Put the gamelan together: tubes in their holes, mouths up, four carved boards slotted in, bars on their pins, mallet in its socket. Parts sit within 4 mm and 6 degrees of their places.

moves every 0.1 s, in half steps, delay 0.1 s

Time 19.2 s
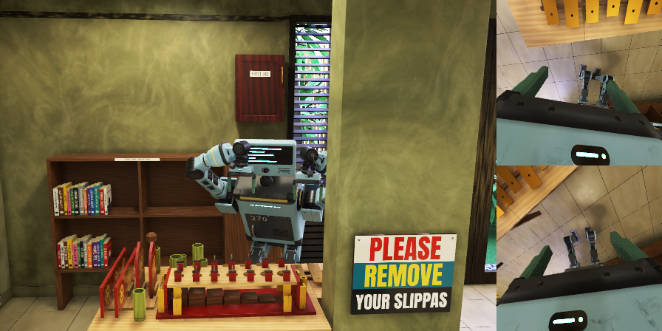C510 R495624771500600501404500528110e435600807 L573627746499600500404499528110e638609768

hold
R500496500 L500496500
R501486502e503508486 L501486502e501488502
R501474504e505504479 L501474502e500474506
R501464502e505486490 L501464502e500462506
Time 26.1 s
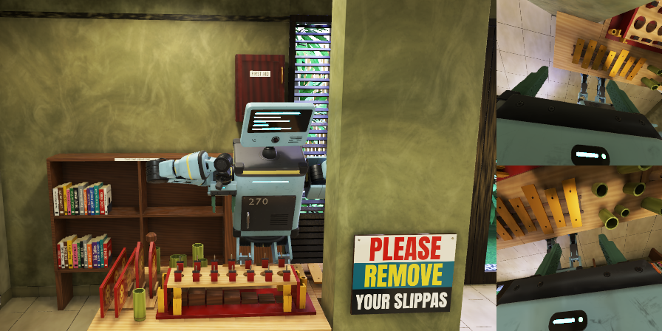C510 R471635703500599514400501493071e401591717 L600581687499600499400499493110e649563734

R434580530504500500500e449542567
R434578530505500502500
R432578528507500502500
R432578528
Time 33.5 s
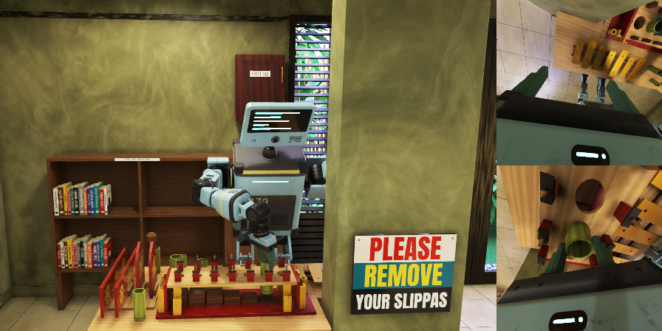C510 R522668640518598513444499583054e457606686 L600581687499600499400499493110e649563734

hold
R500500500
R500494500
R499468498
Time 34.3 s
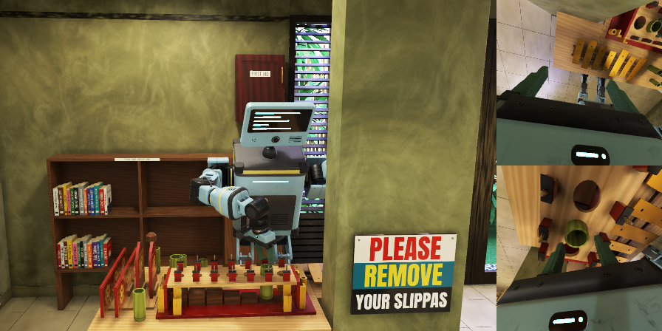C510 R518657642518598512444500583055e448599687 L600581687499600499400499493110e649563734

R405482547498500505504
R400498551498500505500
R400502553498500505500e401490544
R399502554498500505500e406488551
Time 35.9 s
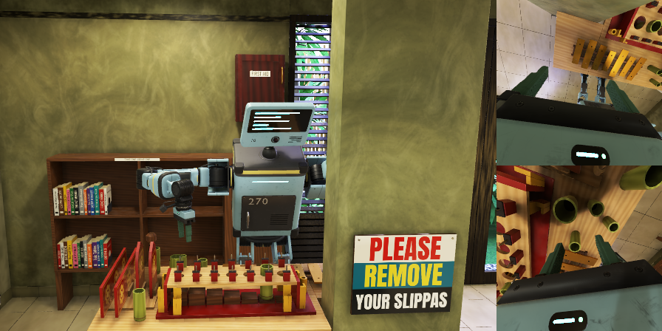C510 R433655687503600502445500583059e384603750 L600581687499600499400499493110e649563734

R452578525
R476586511
R493574503
R500542500
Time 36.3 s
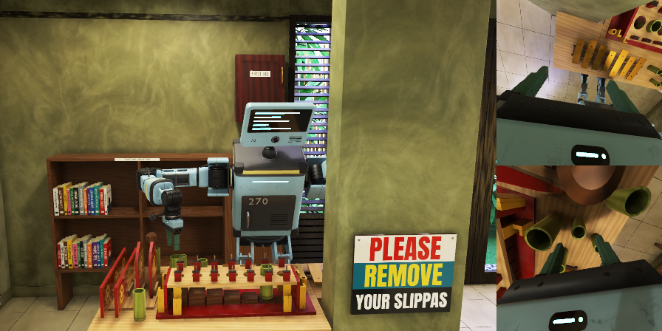C510 R424670692501600501445500583059e382605756 L600581687499600499400499493110e649563734

R500514500498500501500
hold
hold
R502518499
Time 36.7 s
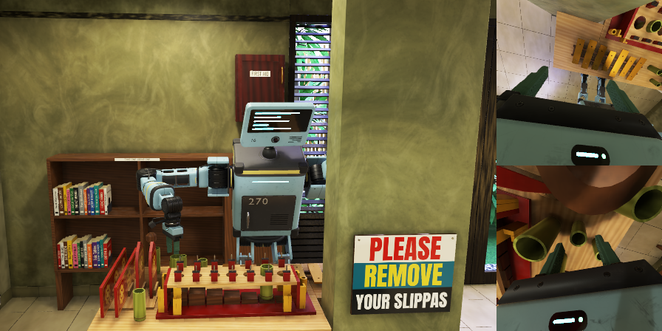C510 R424674692501600500445500583059e382606756 L600581687499600499400499493110e649563734

R504538499
R504548499
R502544499
R501528502
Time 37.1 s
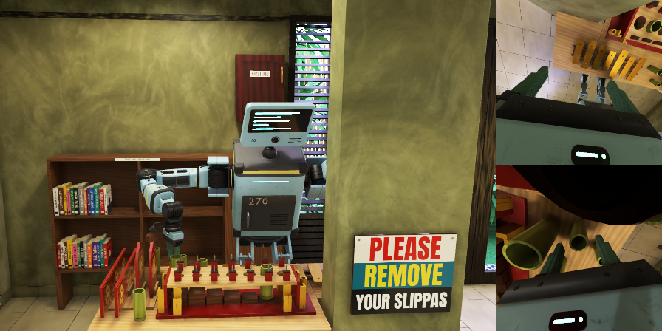C510 R424683692501600500445500583059e383607753 L600581687499600499400499493110e649563734

hold
hold
R500500500499500498466
hold
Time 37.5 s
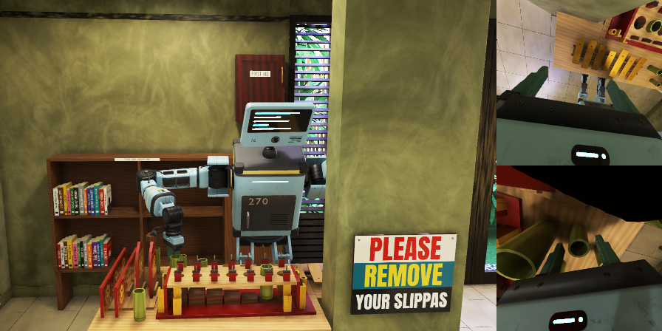C510 R424684692501600500445501583054e383607753 L600581687499600499400499493110e649563734

hold
hold
hold
hold
R500476500
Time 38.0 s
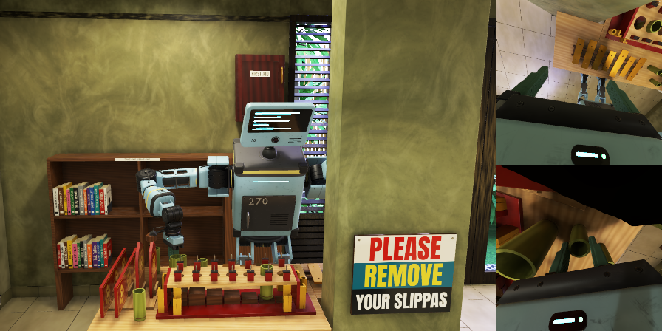C510 R424684692502600500445501583036e383607753 L600581687499600499400499493110e649563734

R499448498
R501422497
R502404499
R500394500
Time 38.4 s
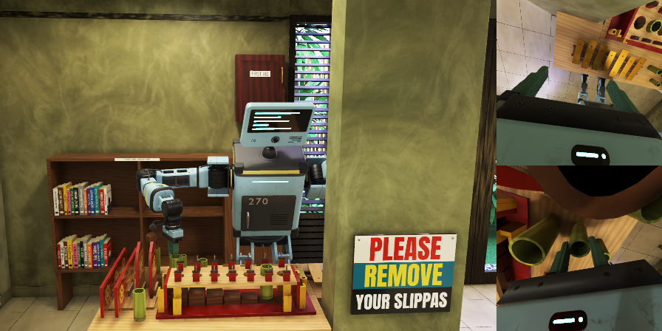C510 R424668692502600500445501583036e382605756 L600581687499600499400499493110e649563734

R502394495
R513402478502496499500
R525416458502490499500
R537438434501482502500
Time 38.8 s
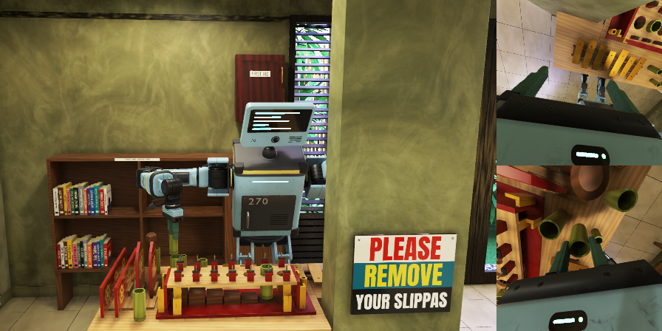C510 R426649689502600500443501582036e383602751 L600581687499600499400499493110e649563734

R546460418501478502500e529478403
R551472410500476500500e539476401
R550476408498476501500e544476408
R551480410498476501500
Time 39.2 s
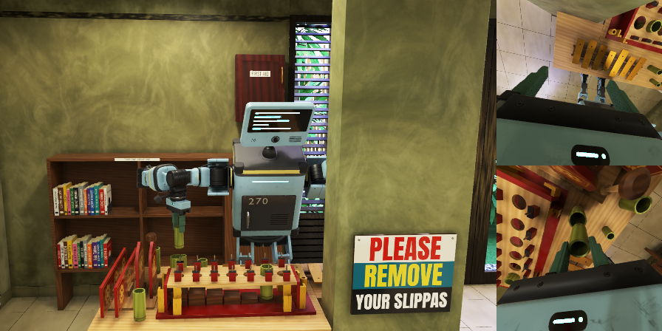C510 R436641671501600501430500571036e392598729 L600581686499600499400499493110e649563734

R551478410497476499500
R552478412500476500500
R551480410498476501500
R551490410498476501500
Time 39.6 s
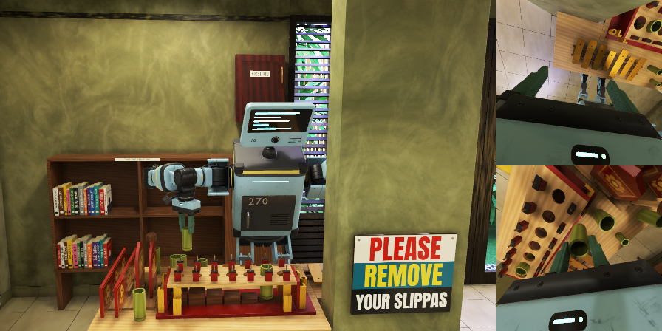C510 R447636652501600501418500557036e405595711 L600581687499600499400499493110e649563734

R547506416498478501500
R534544438498484501500
R517578466498490501500
R504582488
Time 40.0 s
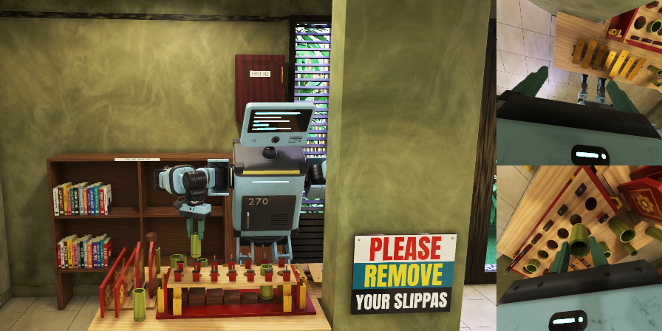C510 R456641636501600501411500545036e417597701 L600581686499600499400499493110e649563734

R499562496
R498534501
hold
R500500500
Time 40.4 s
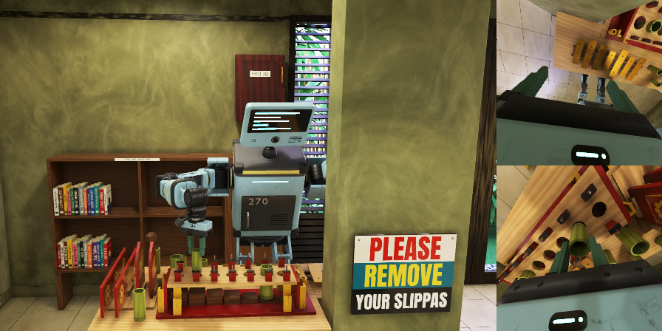C510 R456652635501600500410501544036e416601701 L600581687499600499400499493110e649563734

hold
R500500500
R500504500
R500510500
R500518500e500500500
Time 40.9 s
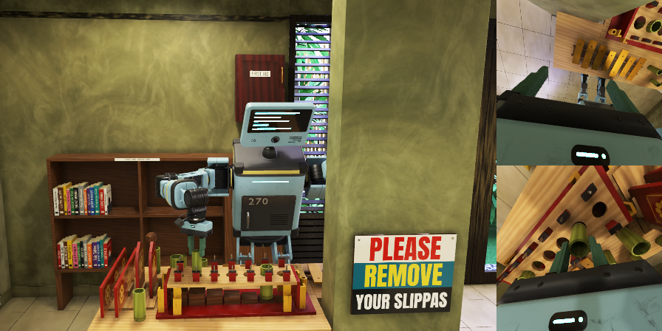C510 R456653635501600500410501544036e416602701 L600581687499600499400499493110e649563734

R500520500
R500518500
R500514500
R500508500
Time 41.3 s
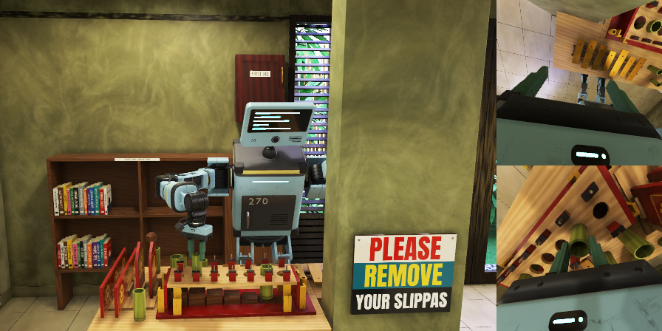C510 R456656635501600500410501544036e416602701 L600581687499600499400499493110e649563734

hold
hold
hold
R500522500
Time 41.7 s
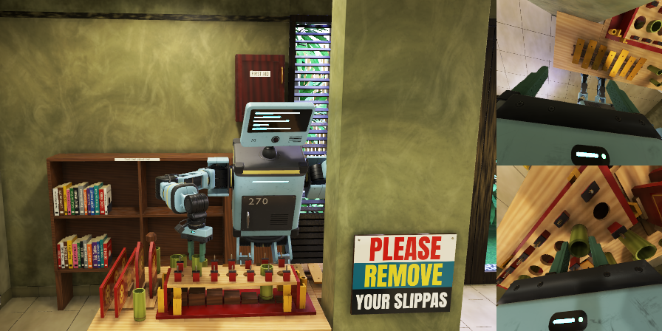C510 R456657635501600500410501544036e416603701 L600581687499600499400499493110e649563734

R500546500
R500556500
R500550500500500500510
R500532500500500500507
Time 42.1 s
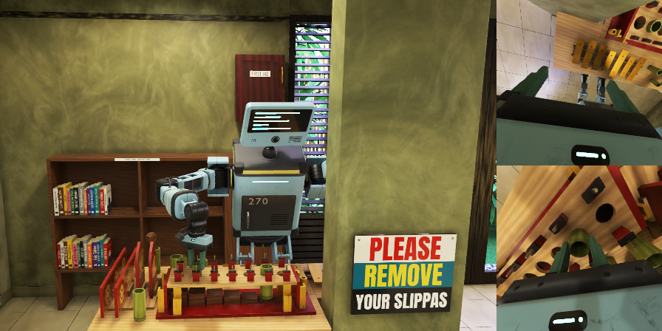C510 R456667635501600500411501545036e417607701 L600581686499600499400499493110e649563734

hold
hold
R501496502
R500478500
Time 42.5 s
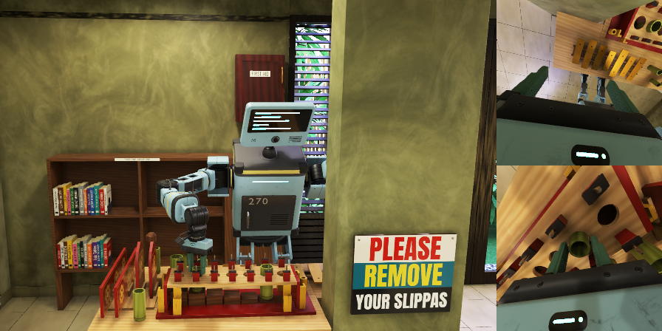C510 R456669635501600500410501545043e417608701 L600581687499600499400499493110e649563734

R497454499
R488430492498500501500
R472422483494500502500
R445444470487500505500
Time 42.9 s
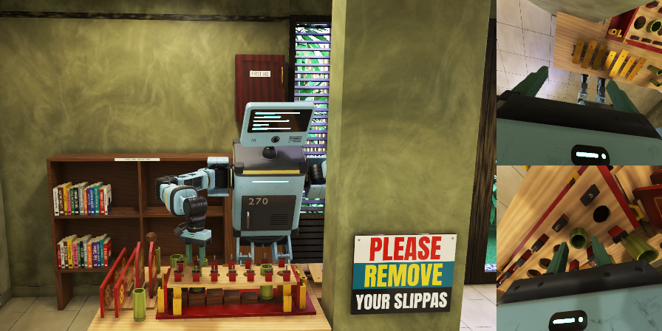C510 R453655633500600498410501544043e416602702 L600581687499600499400499493110e649563734

R421476457482500509522
R408498450480500510500
R408504450480500510500
R410508451480500510500
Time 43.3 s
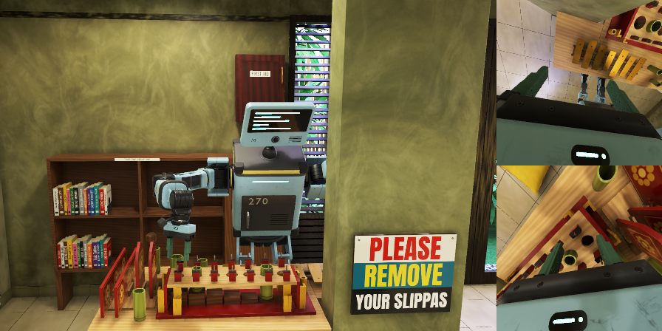C510 R435653623494599484410501544065e412602704 L600581686499600499400499493110e649563734

R408508450478500510500
R410512449478500510500e493502505
R413518452480500510500
R426538458482500509500
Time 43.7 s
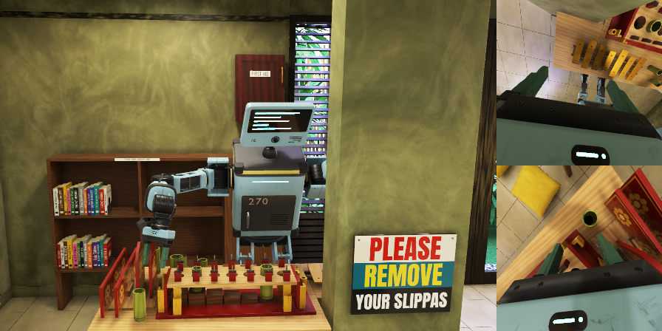C510 R413656611486594468410502544065e411603705 L600581687499600499400499493110e649563734

R443558468486500508500
R467564481
R491554493
R502532499498500501500
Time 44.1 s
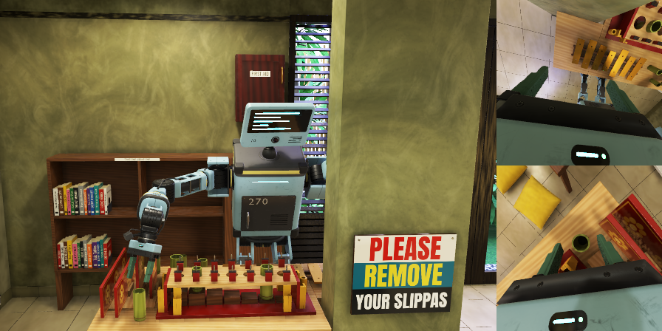C510 R407669608484592464410502544065e413609704 L600581686499600499400499493110e649563734

hold
hold
hold
R501520497
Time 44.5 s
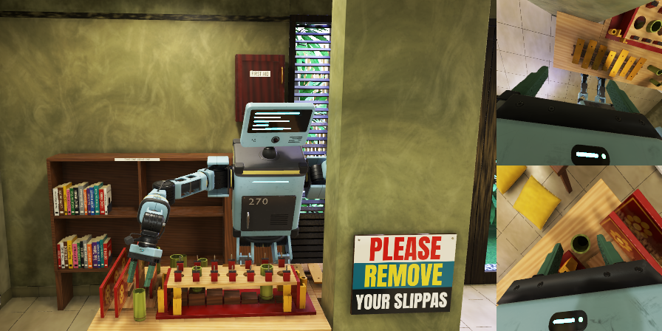C510 R407669608483592463410502545065e412610704 L600581687499600499400499493110e649563734

R501540497
R500550500
R498544501
R501528502
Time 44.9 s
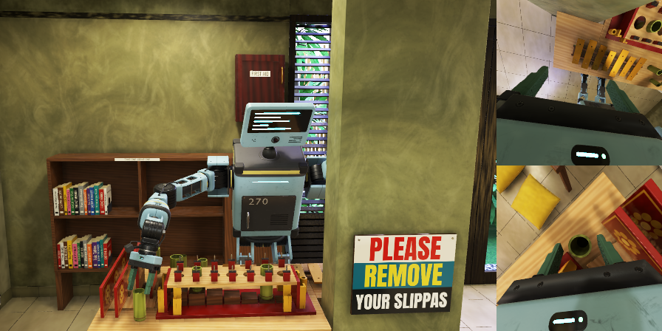C510 R407679608484592464410502545065e414614704 L600581687499600499400499493110e649563734

hold
hold
R500500500500500500466
hold
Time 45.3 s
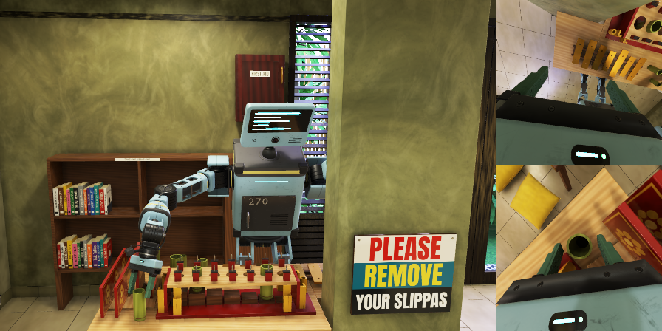C510 R407679608483592463410502545063e414614704 L600581687499600499400499493110e649563734

hold
hold
hold
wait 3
R500478500
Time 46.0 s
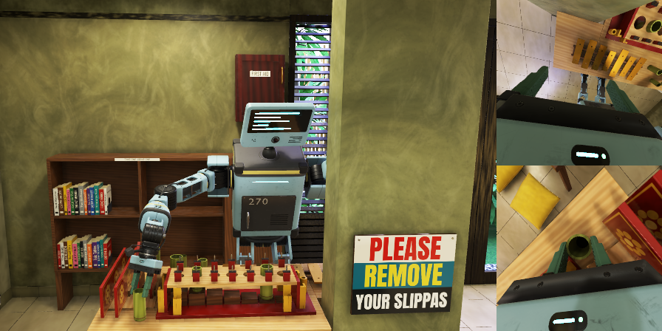C510 R407679608483592463410502545041e414614704 L600581687499600499400499493110e649563734

R500450500
R500418500
R500396500
R498386501
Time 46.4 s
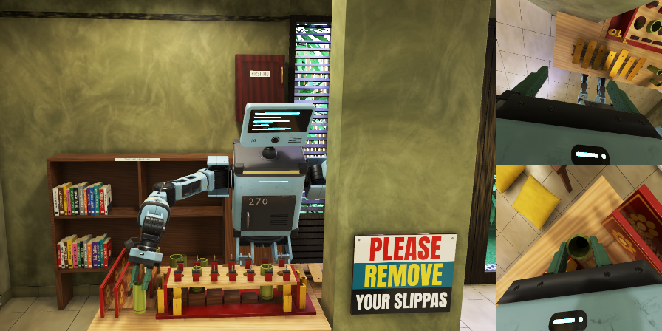C510 R407663608484592463410502544041e412608705 L600581687499600499400499493110e649563734

R501386502
R510392509500498500500
R523402521500496500500
R546434547500490500500
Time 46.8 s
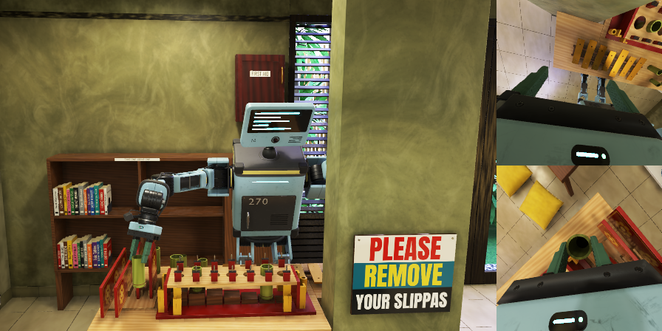C510 R410640610484591463410502543041e410598707 L600581686499600499400499493110e649563734

R568466566500484500500
R584490573502482499500e458492546
R593500569502482499500
R598504561502480499500
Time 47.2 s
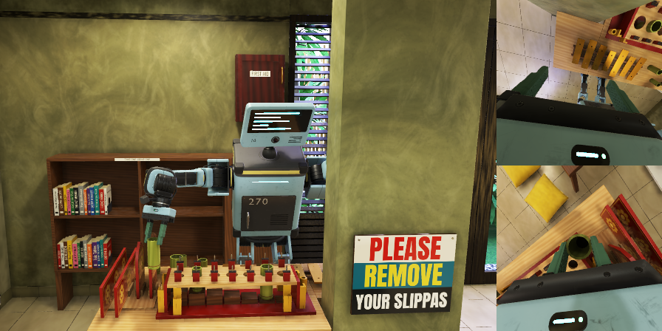C510 R426636625488591461405501531041e401596716 L600581687499600499400499493110e649564734

R603504555502480499500
R608504546501480497500
R611504537499478498500
R613504527500478500500e529488470
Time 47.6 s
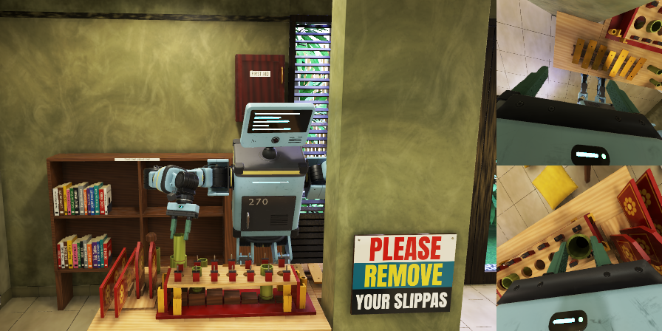C510 R446636635494591460402501519041e402596715 L600581687499600499400499493110e649564734

R615504520502480499500
R616502511502482499500
R615508503500482500500
R611520494500482500500
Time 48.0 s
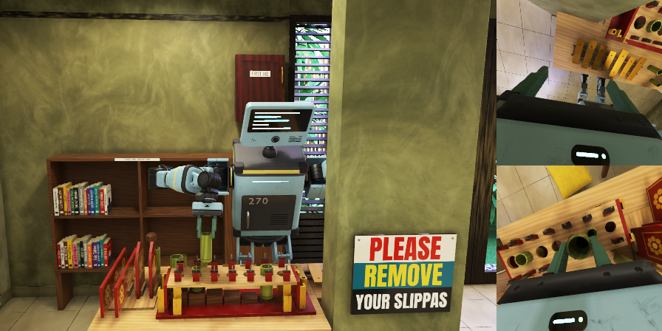C510 R474637638500592460400501502041e412594705 L600581687499600499400499493110e649563734

R600536492500482500500
R566546494
R531546497499494498500
R506528500
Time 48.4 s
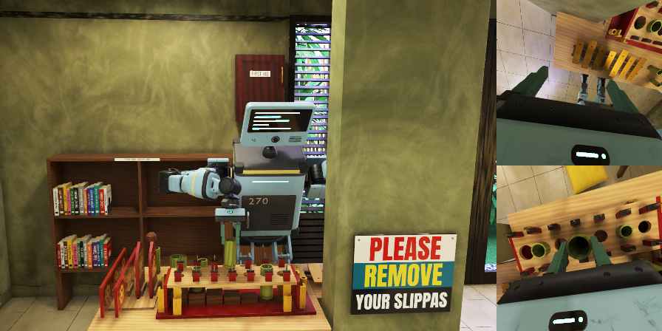C510 R488645637503592460400500494041e421598698 L600581686499600499400499493110e649563734

R500510500
hold
R500500500
hold
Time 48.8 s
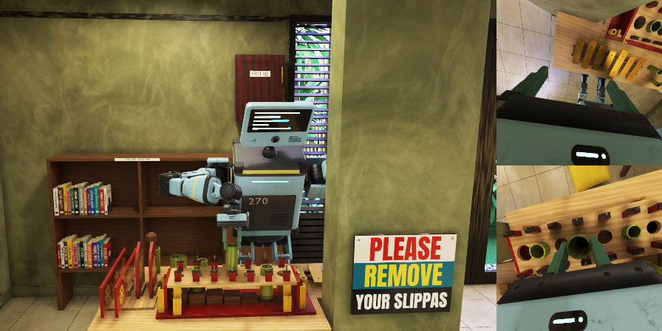C510 R489647637504592460400501493041e421599698 L600581687499600499400499493110e649563734

R498504501
R498510501
R500518500
R500520500
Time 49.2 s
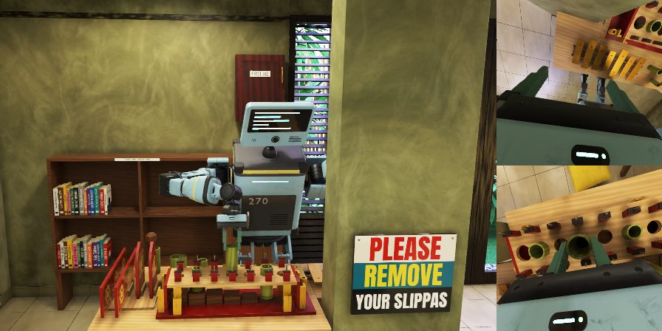C510 R488649637504592460400501493041e421600698 L600581687499600499400499493110e649563734

R500518500e498502501
R500514500e500498500
hold
hold
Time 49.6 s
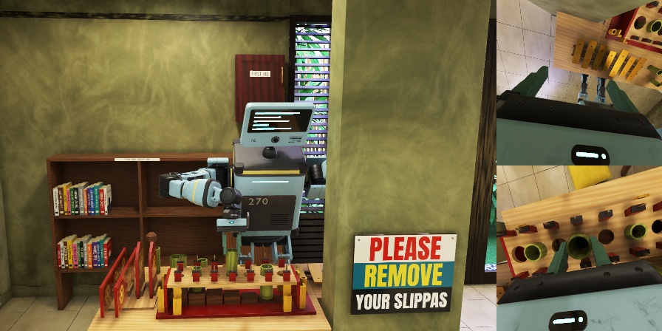C510 R488652637504592460400501493041e421600698 L600581687499600499400499493110e649563734

hold
R500520500
R500540500
R500552500
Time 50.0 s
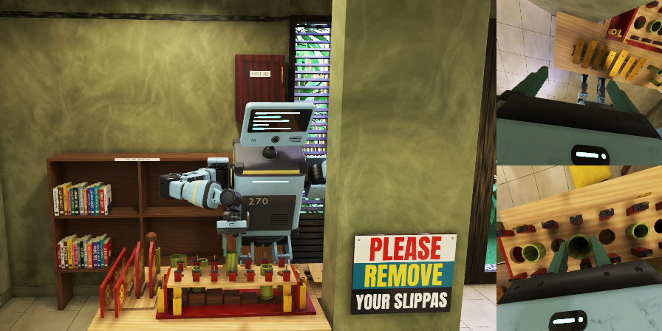C510 R488657637504592460400501493041e421602698 L600581687499600499400499493110e649563734

R500556500
R500554500
R500546500500502500510
R500526500500502500508
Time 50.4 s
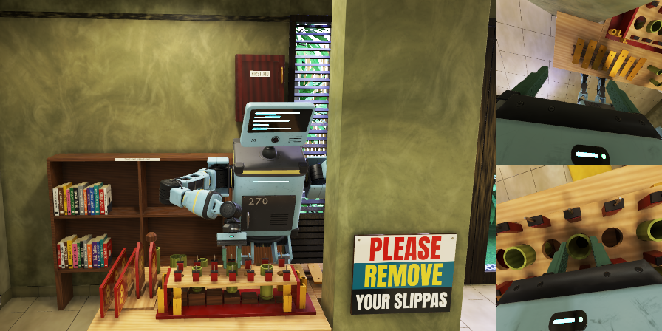C510 R489668637504592460400501494045e421608698 L600581687499600499400499493110e649563734

R498508501500500500500
hold
R500496500
R502476499
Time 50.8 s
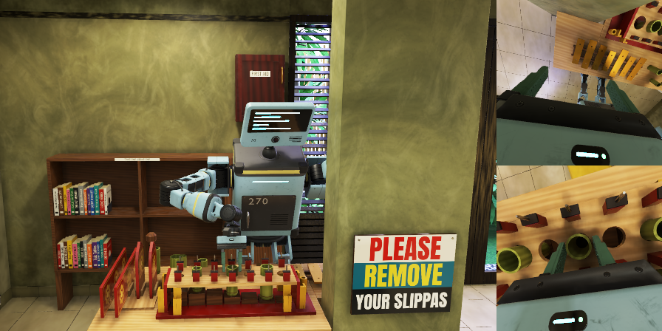C510 R488668637504592460400501494049e421608698 L600581687499600499400499493110e649563734

R501454504
R501440525503500501500
R502442551508500499500
R499468575513500499500
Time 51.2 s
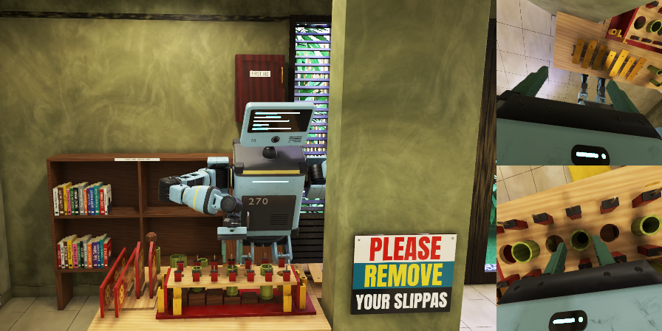C510 R489657642504593462400502494049e419603699 L600581687499600499400499493110e649563734

R493500593516500502513e473490519
R484522598518500502500e468498523
R473528596520500501500
R459534593522500502500
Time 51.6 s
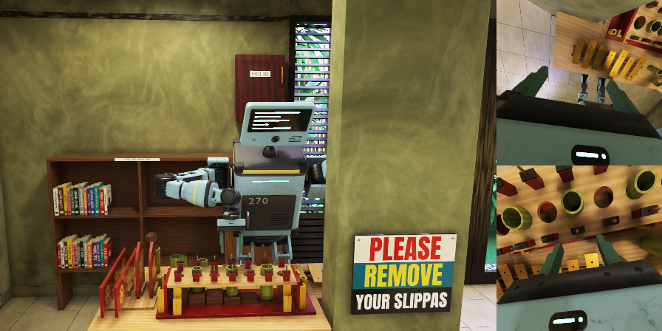C510 R485660663503597474400501494062e412602704 L600581686499600499400499493110e649563734

R447530585522500502500
R435532576522500502500
R425530567520500501500
R417528558518500502500
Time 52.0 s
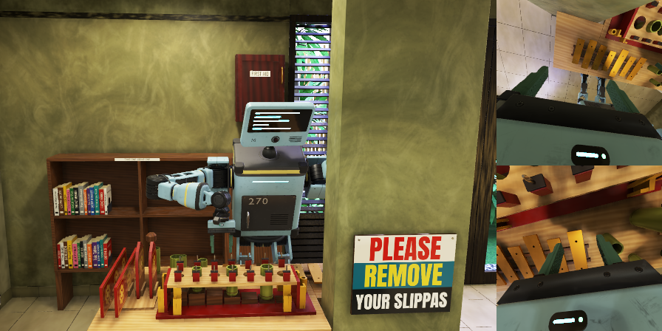C510 R472666679502599489400501494062e401605716 L600581687499600499400499493110e649563734

R415526548518500502500
R427522534516500502500
R445516523511500502500
R469508510
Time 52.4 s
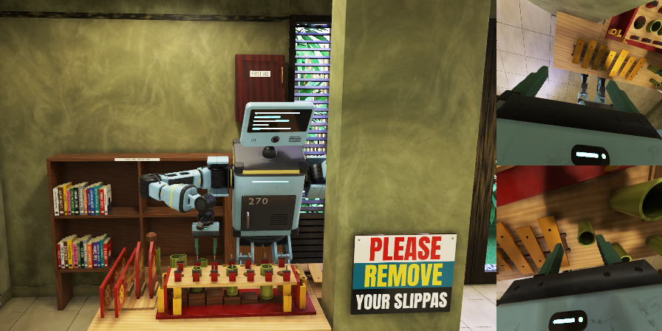C510 R456671688501600500400501494062e392607729 L600581687499600499400499493110e649563734

hold
R500500500
hold
R500502500
R500520500
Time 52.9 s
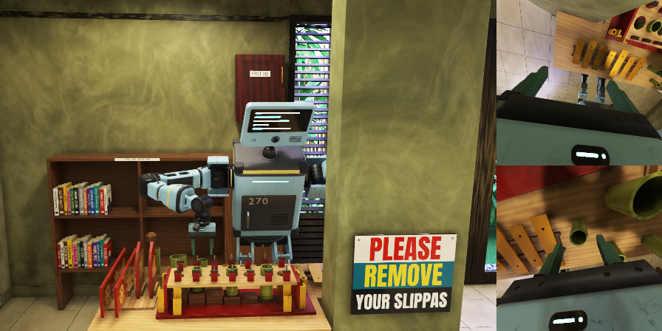C510 R455672688501600500400501494062e391607730 L600581687499600499400499493110e649563734

R502540499e505504492
R501548497
R499544498
R498528501
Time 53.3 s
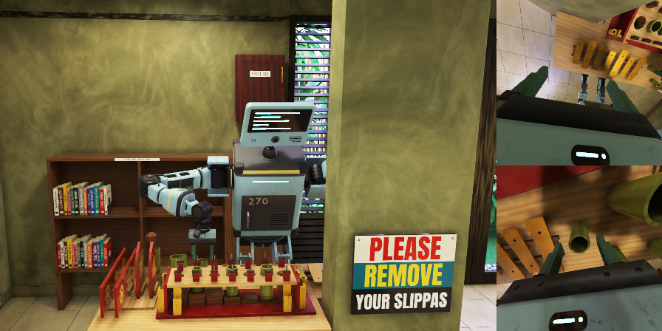C510 R456681687501600501400501494062e392609728 L600581686499600499400499493110e649563734

hold
hold
R502500499500500500466
hold
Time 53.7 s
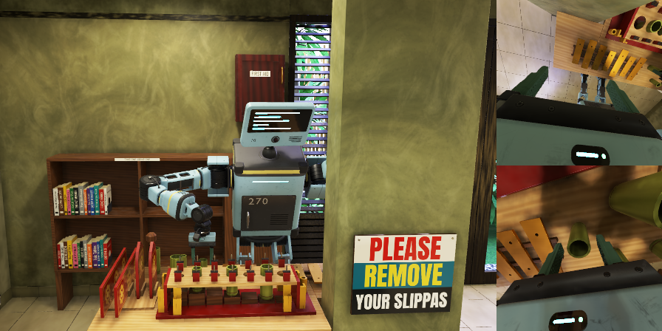C510 R456682688501600500400501494059e392609728 L600581687499600499400499493110e649563734

R500500500
hold
hold
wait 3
R500476500
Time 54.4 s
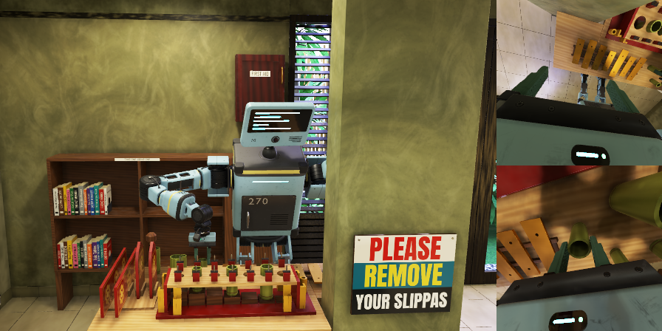C510 R456682688501600500400501494039e392609728 L600581687499600499400499493110e649563734

R500448500
R502420499
R502400499
R502390499
